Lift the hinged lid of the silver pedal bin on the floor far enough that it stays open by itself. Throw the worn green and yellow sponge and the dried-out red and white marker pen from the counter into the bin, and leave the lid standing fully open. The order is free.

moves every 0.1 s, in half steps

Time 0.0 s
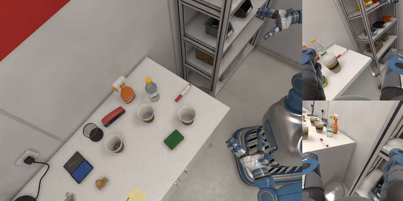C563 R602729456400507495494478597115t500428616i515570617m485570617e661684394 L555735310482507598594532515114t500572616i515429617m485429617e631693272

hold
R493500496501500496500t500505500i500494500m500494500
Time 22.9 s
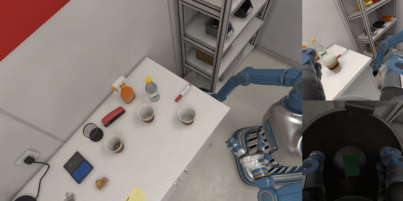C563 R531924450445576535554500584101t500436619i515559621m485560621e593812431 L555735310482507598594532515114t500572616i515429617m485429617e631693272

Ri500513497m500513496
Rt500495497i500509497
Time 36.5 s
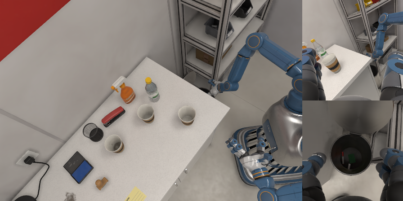C563 R541866442445576535553500585089t500443616i515555618m485555617e602764458 L555735310482507598594532515114t500572616i515429617m485429617e631693271

R504482495
R501494498
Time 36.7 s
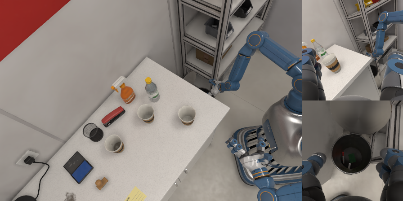C563 R541864441445576535553500585089t500443616i515555618m485555617e603762458 L555735310482507598594532515114t500572616i515429617m485429617e631693271

hold
hold
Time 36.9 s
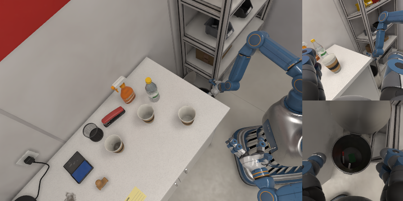C563 R541864441445576535553500585089t500443616i515555618m485555617e602762458 L555735310482507598594532515114t500572616i515429617m485429617e631693271

hold
hold
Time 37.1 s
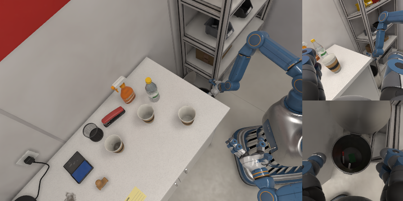C563 R541864441445576535553500585089t500443616i515555618m485555617e602762458 L555735310482507598594532515114t500572616i515429617m485429617e631693271

hold
hold
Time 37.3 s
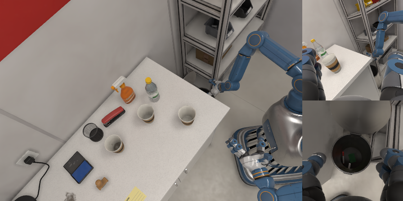C563 R541864441445576535553500585089t500443616i515555618m485555617e602762458 L555735310482507598594532515114t500572616i515429617m485429617e631693271

hold
hold
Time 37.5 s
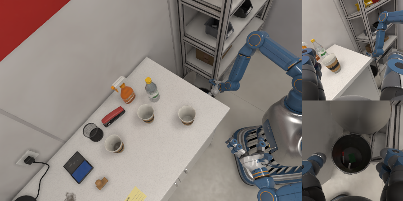C563 R541864441445576535553500585089t500443616i515555618m485555617e602762458 L555735310482507598594532515114t500572616i515429617m485429617e631693271

done
